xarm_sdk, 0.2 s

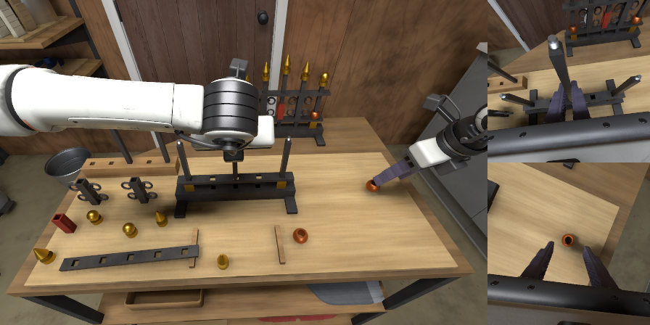R 504 -400 92, 33 9 -94, 25 -97 0, 62. L 532 -3 188, 64 -1 -77, -1 -100 0, 11. Base. Head -3 46. Camera 151 -4 530, 69 -4 -72, -5 -100 0
right.set_servo_cartesian([504.1, -399.6, 92.1, -179.9, -19.9, 14.4])
right.set_gripper_position(411)
left.set_servo_cartesian([531.8, -2.8, 188.3, 179.8, -39.6, -0.2])
left.set_gripper_position(76)
base.move(0.0, 0.0, 0.0)
head.move(-3.0, 45.9)

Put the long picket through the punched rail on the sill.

right.set_servo_cartesian([504.0, -399.5, 92.2, -179.9, -19.9, 14.4])
left.set_servo_cartesian([530.8, -2.9, 183.3, 179.8, -39.7, -0.2])
left.set_gripper_position(0)
base.move(-0.2, 0.0, 0.0)
head.move(-2.9, 45.9)
